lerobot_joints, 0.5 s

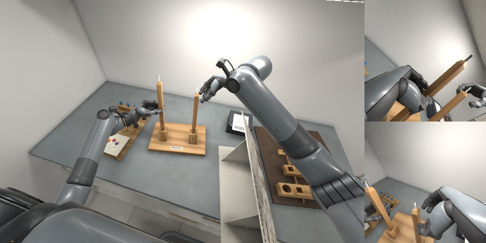R joints 50 23 -38 96 51 -73 63, 610 86 286, -26 54 -80, 97 19 -18, 36, tips 17 20 123, 26 73 125, 6 73 125, -15 73 121. L joints -4 22 15 101 99 -53 22, 565 264 205, 22 -97 0, -97 -22 9, 11, tips 17 -32 123, 25 -60 125, 6 -59 125, -14 -58 121. Torso joints 693. Base. Head 17 49. Camera 125 24 685, 63 20 -75, 30 -95 0
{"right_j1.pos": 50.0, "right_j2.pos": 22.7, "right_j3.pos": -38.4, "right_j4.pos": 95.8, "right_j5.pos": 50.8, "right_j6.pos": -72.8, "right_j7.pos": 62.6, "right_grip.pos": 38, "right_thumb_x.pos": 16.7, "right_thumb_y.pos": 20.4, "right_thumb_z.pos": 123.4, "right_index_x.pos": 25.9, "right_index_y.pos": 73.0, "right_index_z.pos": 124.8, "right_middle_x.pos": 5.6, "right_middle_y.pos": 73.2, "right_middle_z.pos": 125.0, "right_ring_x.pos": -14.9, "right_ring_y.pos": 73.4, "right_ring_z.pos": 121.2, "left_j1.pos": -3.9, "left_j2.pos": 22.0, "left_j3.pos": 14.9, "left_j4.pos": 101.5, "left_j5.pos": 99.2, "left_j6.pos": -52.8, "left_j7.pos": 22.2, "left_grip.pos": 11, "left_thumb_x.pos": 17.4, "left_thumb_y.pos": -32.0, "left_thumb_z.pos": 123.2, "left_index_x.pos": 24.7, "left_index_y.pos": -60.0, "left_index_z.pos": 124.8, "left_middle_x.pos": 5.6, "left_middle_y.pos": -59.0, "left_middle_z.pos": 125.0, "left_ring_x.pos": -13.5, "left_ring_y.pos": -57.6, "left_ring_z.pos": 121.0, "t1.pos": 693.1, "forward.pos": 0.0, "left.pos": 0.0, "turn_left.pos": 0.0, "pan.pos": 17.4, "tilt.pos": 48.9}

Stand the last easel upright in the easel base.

{"right_j1.pos": 50.0, "right_j2.pos": 22.7, "right_j3.pos": -38.4, "right_j4.pos": 95.9, "right_j5.pos": 50.8, "right_j6.pos": -72.8, "right_j7.pos": 62.6, "right_grip.pos": 38, "right_thumb_x.pos": 16.8, "right_thumb_y.pos": 20.1, "right_thumb_z.pos": 123.4, "right_index_x.pos": 25.6, "right_index_y.pos": 73.1, "right_index_z.pos": 124.8, "right_middle_x.pos": 5.6, "right_middle_y.pos": 73.3, "right_middle_z.pos": 124.9, "right_ring_x.pos": -14.7, "right_ring_y.pos": 73.4, "right_ring_z.pos": 121.2, "left_j1.pos": -4.3, "left_j2.pos": 19.9, "left_j3.pos": 15.0, "left_j4.pos": 97.4, "left_j5.pos": 100.9, "left_j6.pos": -54.1, "left_j7.pos": 16.2, "left_grip.pos": 1, "left_thumb_x.pos": 24.0, "left_thumb_y.pos": -75.9, "left_thumb_z.pos": 98.1, "left_index_x.pos": 22.6, "left_index_y.pos": -31.8, "left_index_z.pos": 110.7, "left_middle_x.pos": 5.6, "left_middle_y.pos": -44.8, "left_middle_z.pos": 118.6, "left_ring_x.pos": -13.5, "left_ring_y.pos": -50.1, "left_ring_z.pos": 117.9, "t1.pos": 693.1, "forward.pos": 0.1, "left.pos": 0.0, "turn_left.pos": 0.0, "pan.pos": 17.5, "tilt.pos": 48.9}
